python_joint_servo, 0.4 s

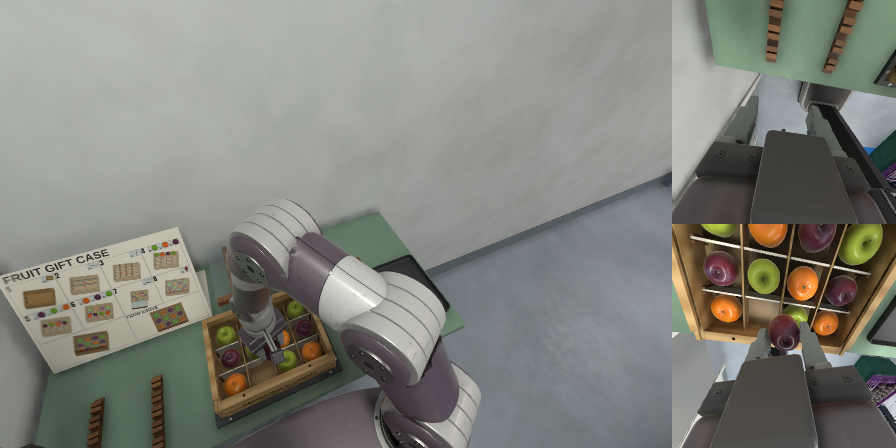R joints -33 29 36 98 -2 17 14, 356 -1 132, 0 -1 -100, 35 -94 1, 43. L joints 50 10 46 108 -1 15 -49, 244 408 169, -1 0 -100, 0 -100 0, 70. Torso joints 808. Base. Camera 16 -30 884, 63 -28 -72, -40 -92 0
right.servo_j([-0.571, 0.512, 0.628, 1.702, -0.039, 0.301, 0.252])
right.gripper.move(0.043)
left.servo_j([0.869, 0.180, 0.810, 1.886, -0.018, 0.267, -0.853])
left.gripper.move(0.070)
torso.move(0.808)
base.move(0.000, 0.000, 0.000)

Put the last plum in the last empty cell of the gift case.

right.servo_j([-0.685, 0.539, 0.610, 1.663, -0.004, 0.328, 0.332])
right.gripper.move(0.041)
left.servo_j([0.868, 0.178, 0.811, 1.888, -0.016, 0.266, -0.853])
